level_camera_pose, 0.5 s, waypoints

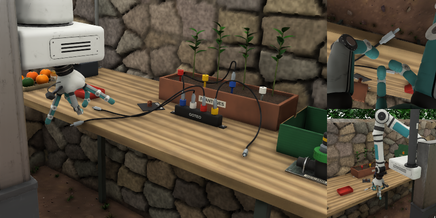R -268 435 1220, 28 94 19, -18 -15 97, 26, tips 0 -21 133, 112 -37 130, 13 17 132, -12 17 133, -113 -36 129. Base. Camera 476, 1 33 95, 100 -4 0
R433609555528594519482485597026t500500500i500500500m500500500r500500500l500500500 B500500500

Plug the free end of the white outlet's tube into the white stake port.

R433621554532590530475477594027t500501500
